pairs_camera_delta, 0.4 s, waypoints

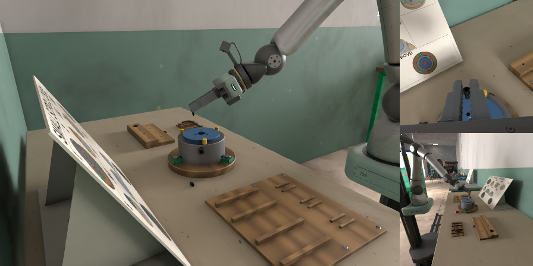R -14 -70 729, -85 51 10, -6 -29 96, 9. Camera 348, -2 -94 -35

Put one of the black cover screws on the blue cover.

position x=+8 y=+44 z=+10 rotation rx=+2.6 ry=-4.0 rz=+8.4 grip=-9
